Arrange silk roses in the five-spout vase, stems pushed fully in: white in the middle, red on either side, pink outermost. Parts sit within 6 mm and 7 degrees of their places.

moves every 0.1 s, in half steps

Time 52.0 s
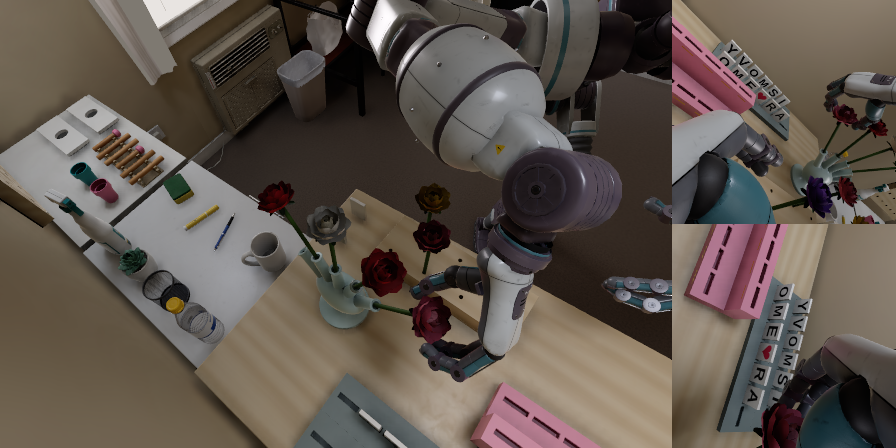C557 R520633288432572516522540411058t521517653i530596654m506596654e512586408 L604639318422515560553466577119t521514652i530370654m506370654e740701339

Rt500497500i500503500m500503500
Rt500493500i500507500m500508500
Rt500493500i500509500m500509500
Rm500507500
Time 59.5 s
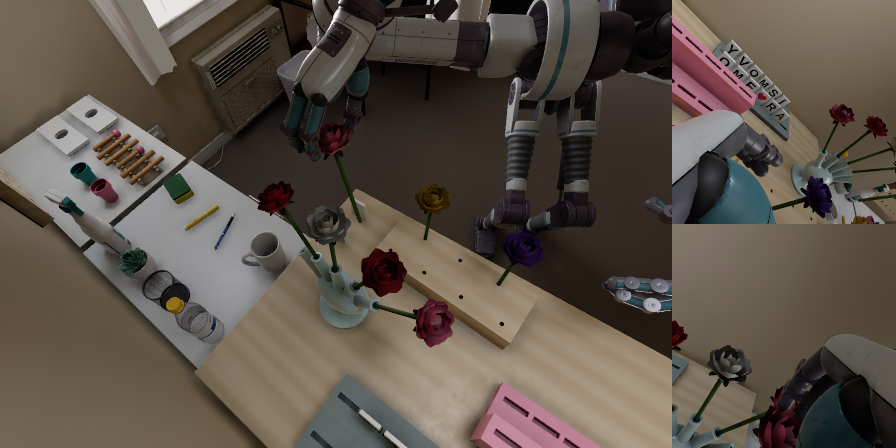C557 R483603353487599491429484432055t521518653i530596654m505592654e489628461 L604639318421515560553466578119t521514652i530370654m506370654e740701339

R375528533488506481500
R376532530487508479500
R374534526486510478500
R377536521484512476500
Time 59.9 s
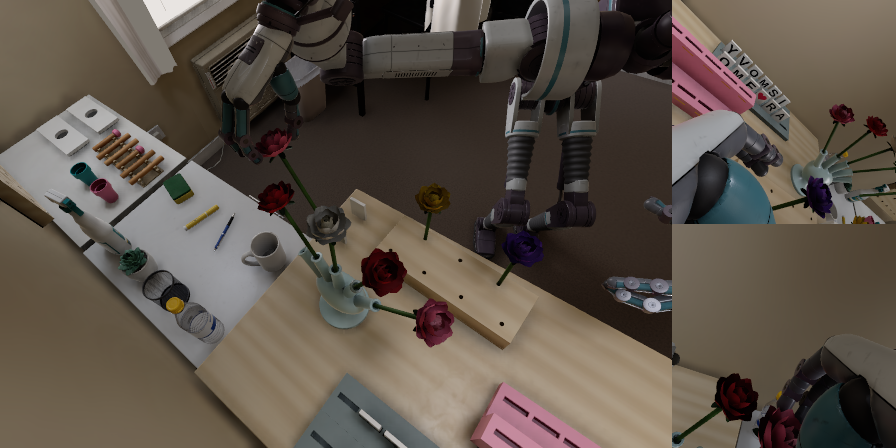C557 R458609359502598481423490437055t521518653i530596654m505592654e488643462 L604639318421515560553466578119t521514652i530370654m506370654e740701339

R386536513483514475500
R402534504485514474500
R430532494486512478500e500504506
R457528490489510483500
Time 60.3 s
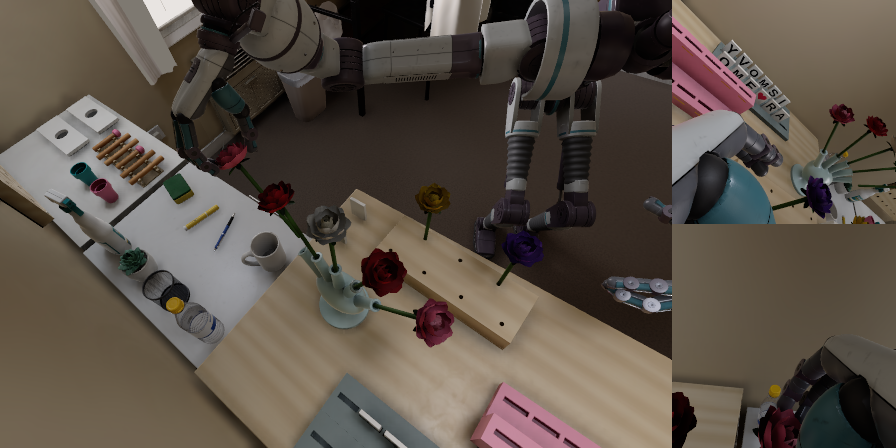C557 R438616360519594470417499444055t521518653i530596654m505592654e488647462 L604639318422515560553466578119t521514652i530370654m506370654e740701339

R482516492494508492500
hold
hold
R502500499
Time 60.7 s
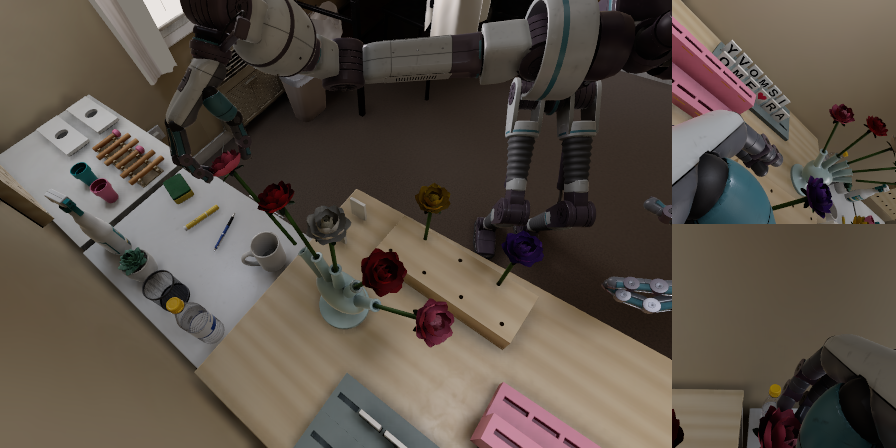C557 R436618359521592467415501447055t521518653i530596654m505592654e488647463 L604639318422515560553466577119t521514652i530370654m506370654e740701339

hold
hold
R507504495
R514508492
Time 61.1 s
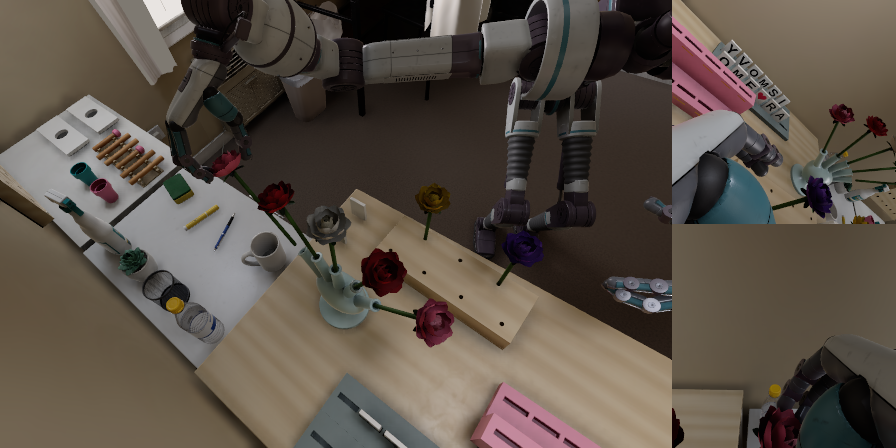C557 R436618359521592467415500447055t521518653i530596654m505592654e488648463 L604639318422515560553466577119t521514652i530370654m506370654e740701339

R513512490
R510512492
R510512492
R510512492
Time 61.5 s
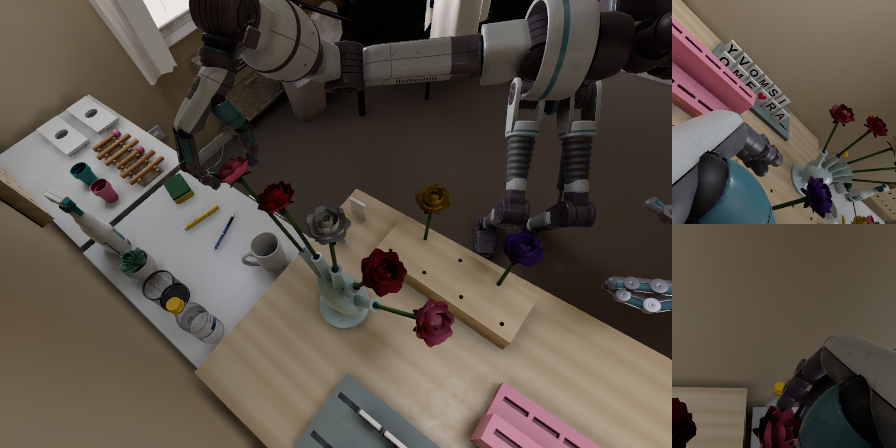C557 R439621357521592467415500447055t521518653i530596654m505592654e488650463 L604639318422515560553466577119t521514652i530370654m506370654e740701339

R508514492
R508514494
hold
hold
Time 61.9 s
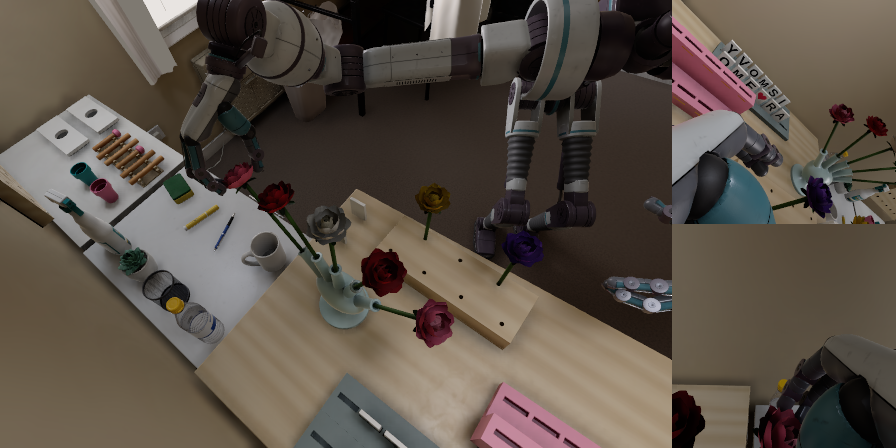C557 R440623356521592467415500447055t521518653i530596654m505592654e488652463 L604639318422515560553466577119t521514652i530370654m506370654e740701339

hold
hold
hold
R499500498
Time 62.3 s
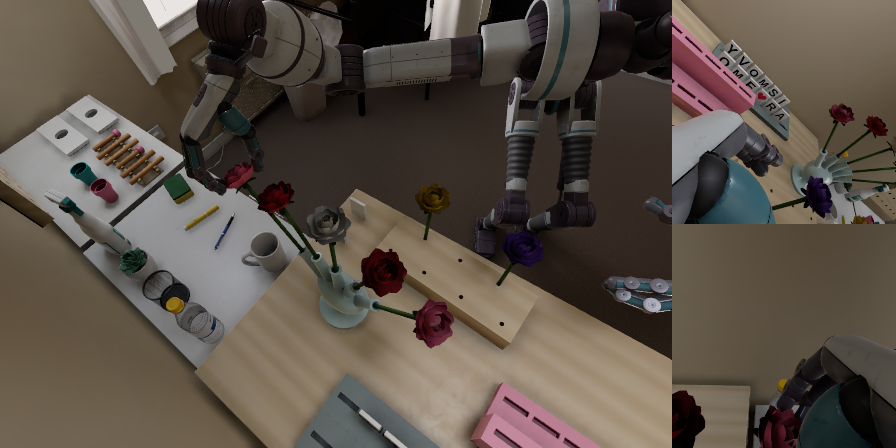C557 R440623356521592467415500447055t521518653i530596654m505592654e488652463 L604639318422515560553466577119t521514652i530370654m506370654e740701339

hold
hold
R505510496
R512522488499498498500
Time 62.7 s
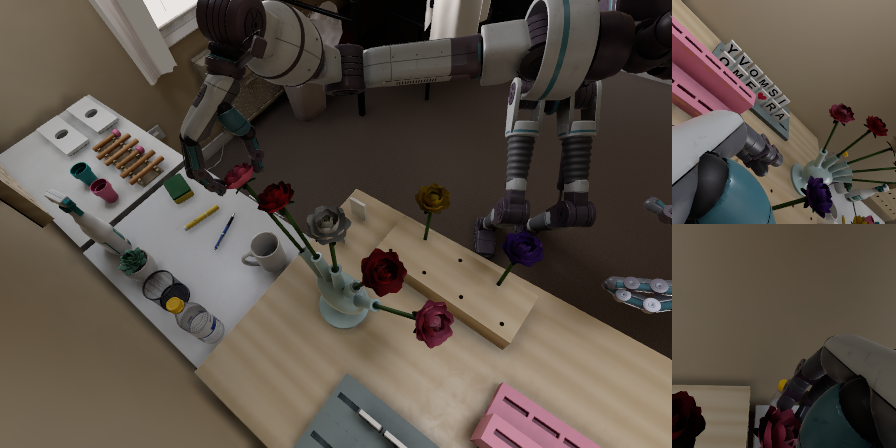C557 R441624355521592467415500447055t521518653i530596654m505592654e488652463 L604639318422515560553466577119t521514652i530370654m506370654e740701339

R517530484
R517530484
R516526487
R513520490
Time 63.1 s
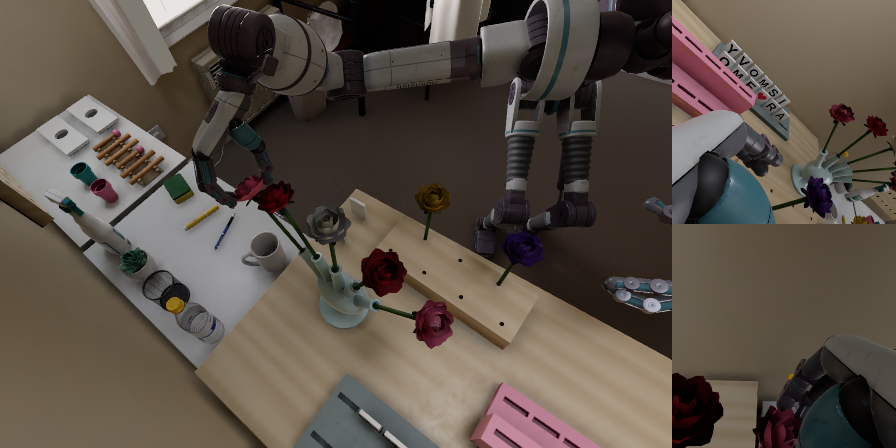C557 R444630352522592467416501446055t521518653i530596654m505592654e489656463 L604639318422515560553466577119t521514652i530370654m506370654e740701339

R508510494
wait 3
Rt500506500i499496500m501498500
Rt500501500i500499500m500499500
Rt500499500i500501500m500501500
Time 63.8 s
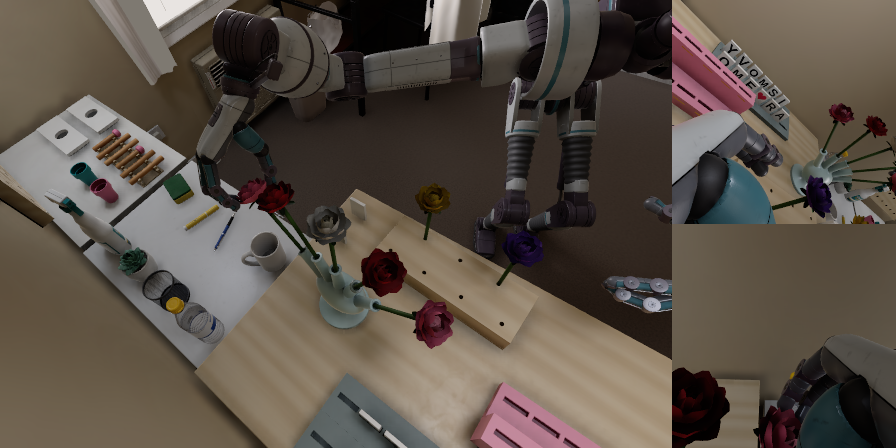C557 R445630352522592467416501446057t520517653i530596654m505592654e489657463 L604639318422515560553466578119t521514652i530370654m506370654e740701339

hold
Rt500499500i500501500m500501500
Ri500501500m500501500
Rt500496500i500504500m500504500
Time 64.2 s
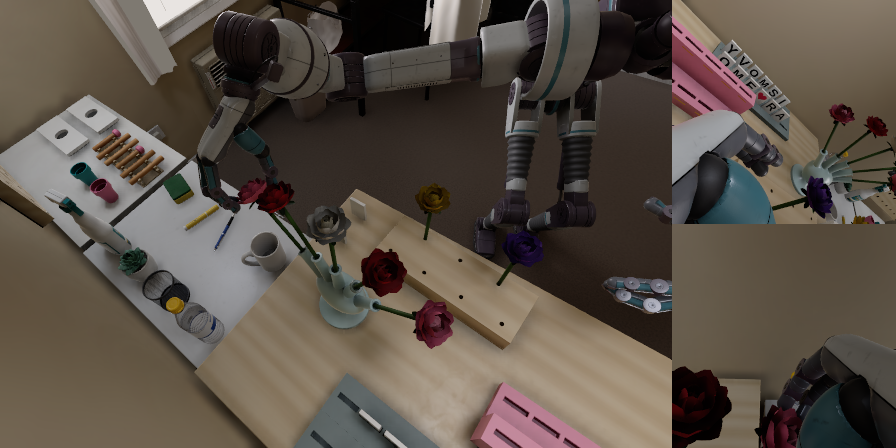C557 R445631351522592467416501446059t520516653i530598654m505594654e489657463 L604639318422515560553466578119t521514652i530370654m506370654e740701339

Rt501493500i500508500m500512500
Rt501493500i500508500m500512500
Rt501496500
hold
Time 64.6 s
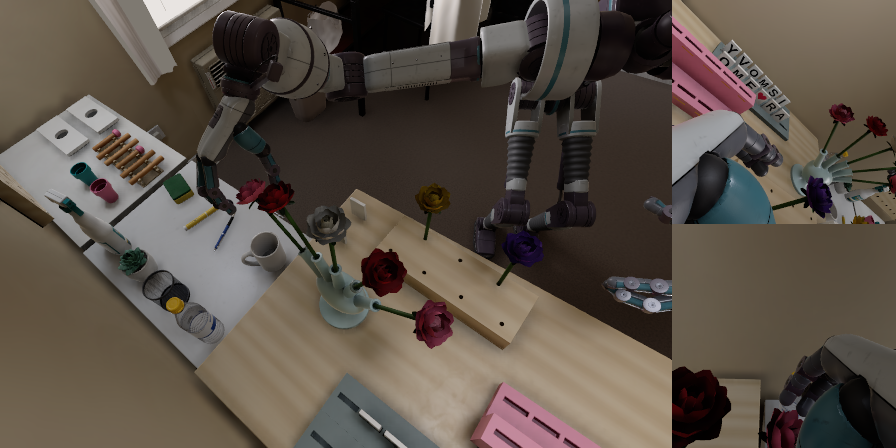C557 R445631351522592467416501446076t521509653i530606654m505607654e489657463 L604639318422515560553466577119t521514652i530370654m506370654e740701339

Rm501500500
R494494502
R486478512
R479464522t500501500
R483464531498500501500
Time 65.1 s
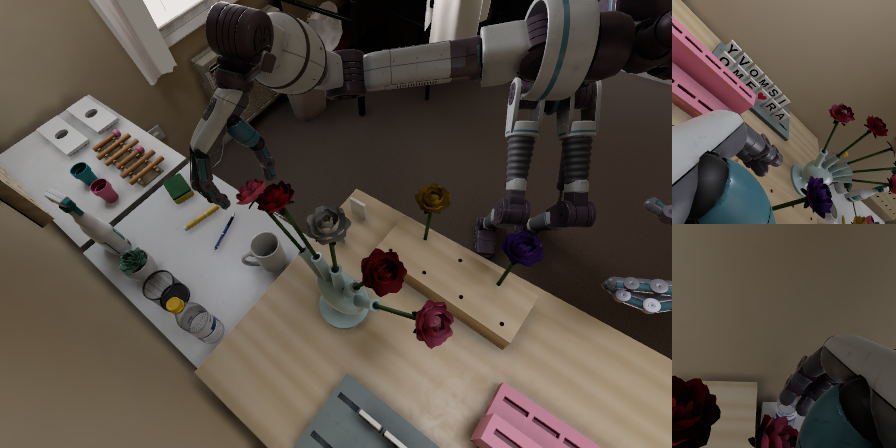C557 R443627353522592467416501446076t521509653i530606654m506606654e489655463 L604639318422515560553466577119t521514652i530370654m506370654e740701339

R493470544496502502500
R503466564496502502500
R512454575498500501500
R519440570
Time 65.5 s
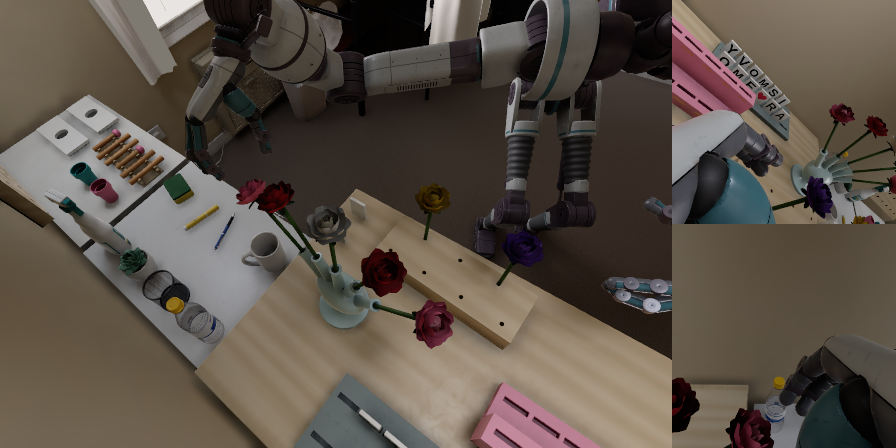C557 R442619365521591464415499447076t521510653i530606654m506606654e489658463 L604639318422515560553466577119t521514652i530370654m506370654e740701339

R519434555504498498500
R514442533506498498500
R507460517506500498500
R502480506
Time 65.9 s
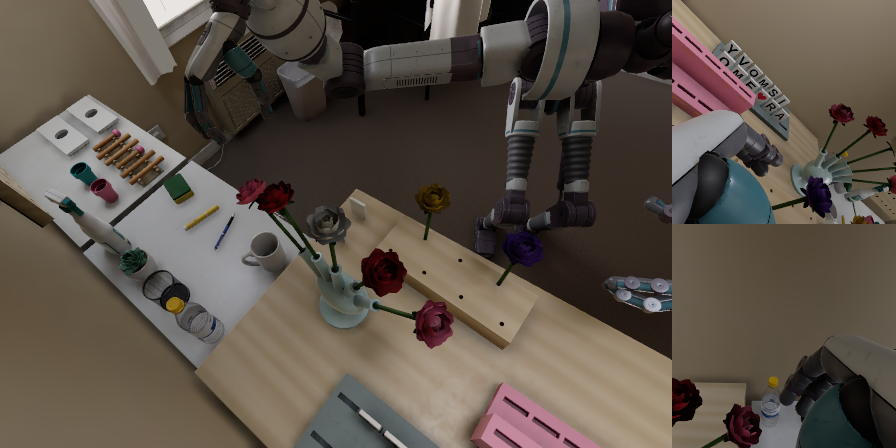C557 R445608374522591466415500447076t521510653i530606654m506606654e488652463 L604639318422514560553466577119t521514652i530370654m506370654e740701339

hold
hold
hold
hold
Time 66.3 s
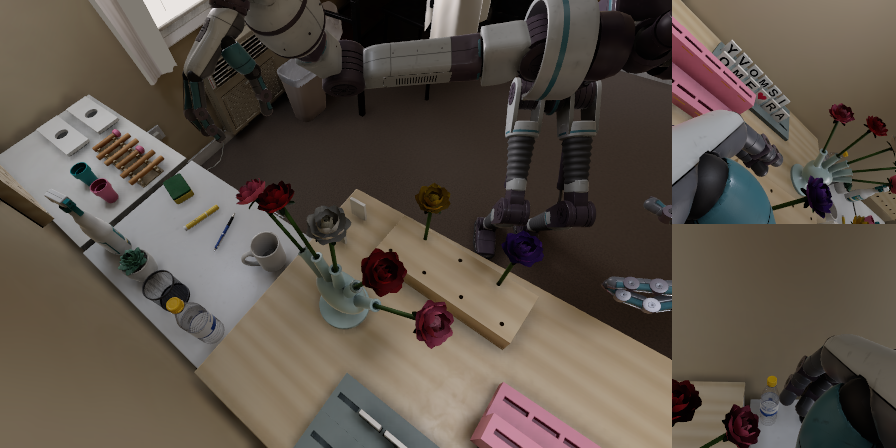C557 R445607374522592467415501447076t521510653i530606654m506606654e488651463 L604639318422515560553466577119t521514652i530370654m506370654e740701339

hold
hold
hold
hold
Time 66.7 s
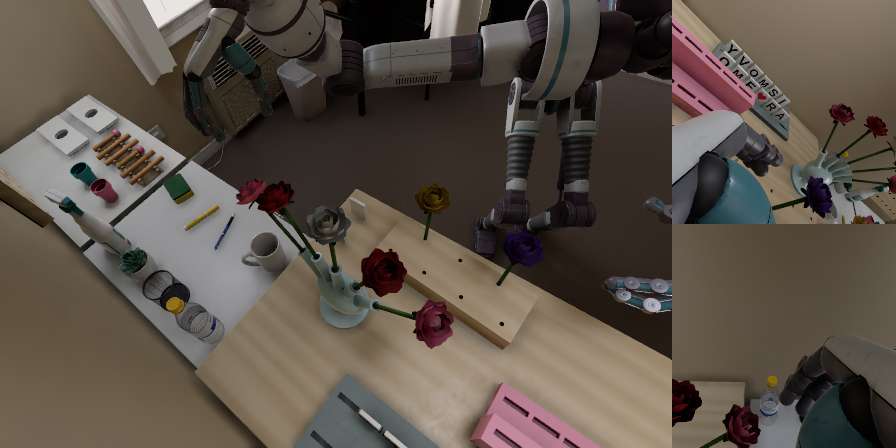C557 R445607374522592467415501447076t521510653i530606654m506606654e488651463 L604639318422515560553466577119t521514652i530370654m506370654e740701339

done
